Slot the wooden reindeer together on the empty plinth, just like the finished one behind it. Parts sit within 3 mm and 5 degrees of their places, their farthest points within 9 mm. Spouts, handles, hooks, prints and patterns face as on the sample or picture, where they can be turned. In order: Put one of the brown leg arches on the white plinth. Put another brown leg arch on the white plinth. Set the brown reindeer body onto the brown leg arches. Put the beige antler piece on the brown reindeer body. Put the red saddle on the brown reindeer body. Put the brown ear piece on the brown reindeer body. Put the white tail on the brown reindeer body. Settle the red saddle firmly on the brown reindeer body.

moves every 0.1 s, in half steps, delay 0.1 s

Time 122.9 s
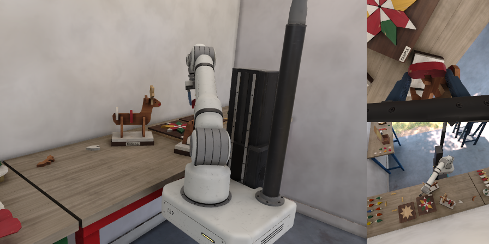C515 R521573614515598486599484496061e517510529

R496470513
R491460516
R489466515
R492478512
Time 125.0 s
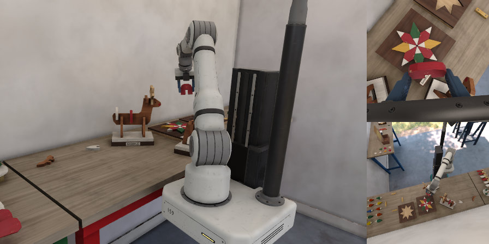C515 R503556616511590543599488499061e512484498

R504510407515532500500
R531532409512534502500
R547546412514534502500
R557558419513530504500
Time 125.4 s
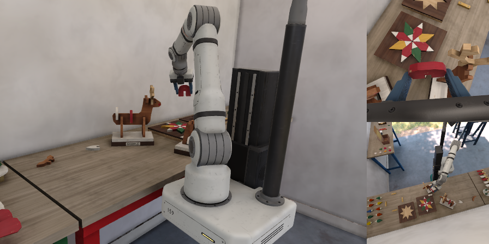C515 R505559597521585549597490476061e514477482

R558562428515524507500
R553564437512518508500
R547560446512514508500
R530548459508508507500
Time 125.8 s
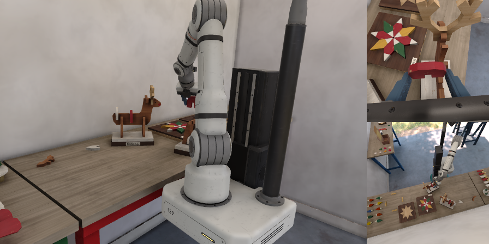C515 R516572583525581553592498461061e517475474

R517532474505504506500
R508516488
hold
hold
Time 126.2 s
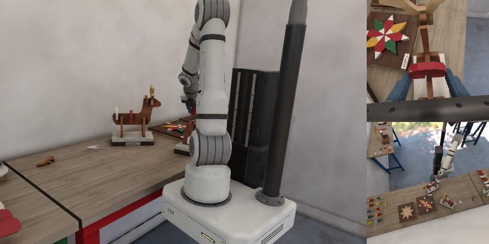C515 R519577579524580555591502459061e518475472

hold
R499502497
R499508497
R497516497
R497522497500498500500
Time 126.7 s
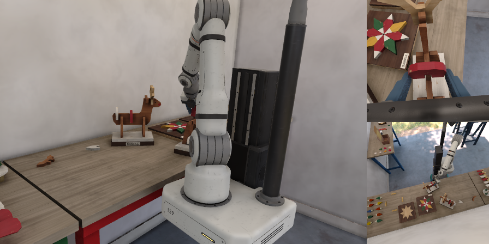C515 R519578578524580555591502459061e518475473

R497524497
R499524497
R499518497
R499514497
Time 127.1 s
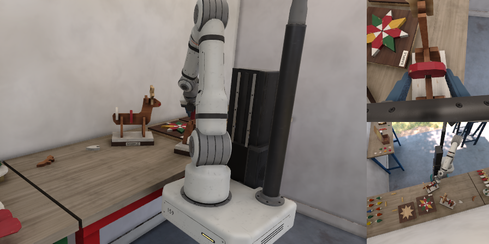C515 R518583578523580556591502459061e517475476

hold
hold
hold
R500508500
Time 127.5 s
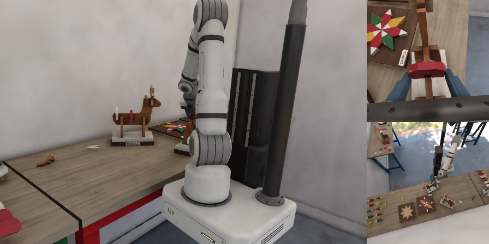C515 R518584578523580556591502459061e517475476

R500514500
R500520500
R498522499
R499520497
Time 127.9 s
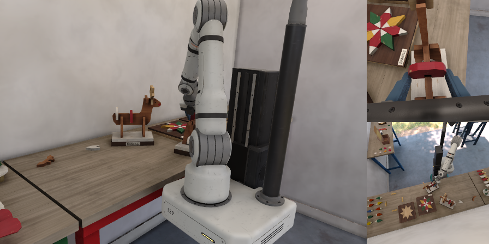C515 R518587578523580556591502459061e517476478

R499516497
R500510500
R500508500
R500504500
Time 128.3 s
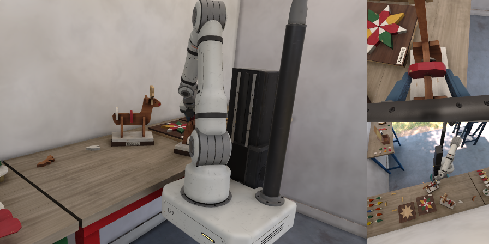C515 R518588577523580556591502459061e517476479

hold
hold
R500506500
R500510500
R499516497
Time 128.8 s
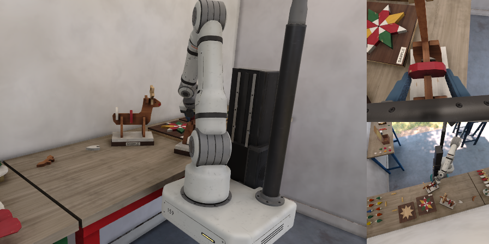C515 R518589577523580556591502459061e517476480

R499518497501500498500
R499518497503502497500
R499516497506502495500
R497514495506502495500
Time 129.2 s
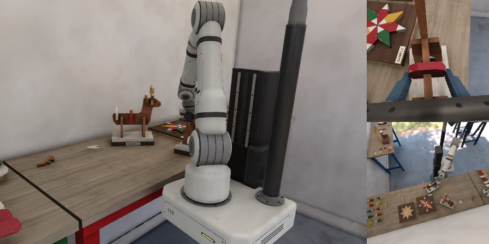C515 R518592577525578558591501459061e516477481

R499516497504500495500
R498516499503500497500
R499518497503500499500
R499518497
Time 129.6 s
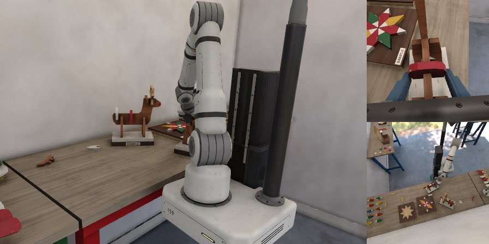C515 R517592576528574561591500459061e515477482

hold
hold
R499514496498500499500
R498514493501500498500
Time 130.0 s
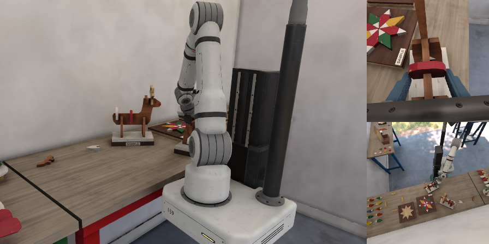C515 R517592576528573562591500459061e514477482

R499514491
hold
R498510493
R499508496493500502500
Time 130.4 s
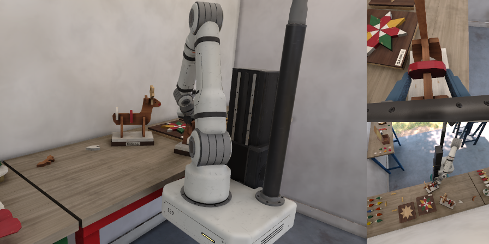C515 R517592576529572563591500459061e514477482

R499504497492500504500
R501502498492500504500
R501500498
hold
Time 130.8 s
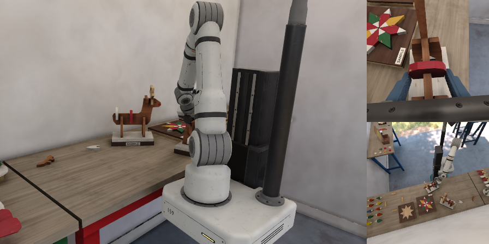C515 R517592576527574561591500459061e515477482

hold
R500502500498502499516
hold
hold
